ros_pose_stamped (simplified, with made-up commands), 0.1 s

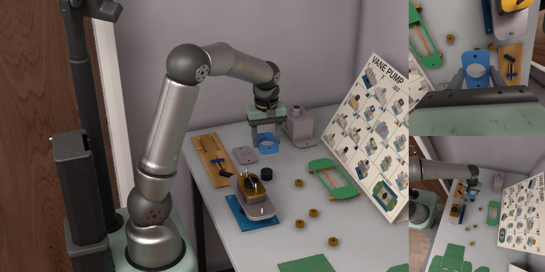R 434 211 986, 1 0 -100, -99 12 -1, 58. Base. Camera -107 -1229 1993, 20 82 -54, 96 -27 -5
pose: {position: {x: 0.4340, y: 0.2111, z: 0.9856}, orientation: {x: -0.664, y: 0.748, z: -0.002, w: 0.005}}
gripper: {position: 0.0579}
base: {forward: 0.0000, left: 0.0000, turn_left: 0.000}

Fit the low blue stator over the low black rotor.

pose: {position: {x: 0.4050, y: 0.1673, z: 1.0026}, orientation: {x: -0.680, y: 0.733, z: 0.001, w: 0.002}}
gripper: {position: 0.0476}
base: {forward: 0.0000, left: -0.0002, turn_left: 0.000}
